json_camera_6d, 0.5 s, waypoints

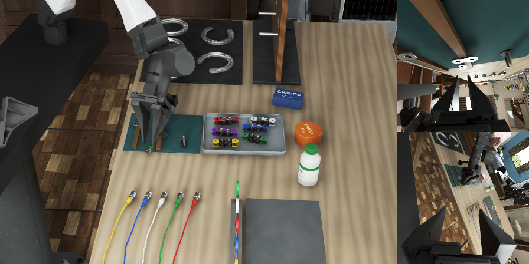R -362 -39 1379, 78 20 60, 63 -18 -76, 75. L -116 19 1569, -22 96 -20, 96 17 -22, 20. Camera 1004, 0 -79 -61
{"right": {"position": [-0.362, -0.039, 1.379], "rotation": [0.042, -0.962, 0.269, 0.627, -0.185, -0.757], "gripper": 0.075}, "left": {"position": [-0.116, 0.019, 1.569], "rotation": [0.180, 0.242, 0.953, 0.960, 0.169, -0.224], "gripper": 0.020}}

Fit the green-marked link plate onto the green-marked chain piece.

{"right": {"position": [-0.362, -0.039, 1.379], "rotation": [0.041, -0.962, 0.269, 0.627, -0.185, -0.757], "gripper": 0.075}, "left": {"position": [-0.114, 0.032, 1.578], "rotation": [0.185, 0.237, 0.954, 0.959, 0.168, -0.227], "gripper": 0.020}}
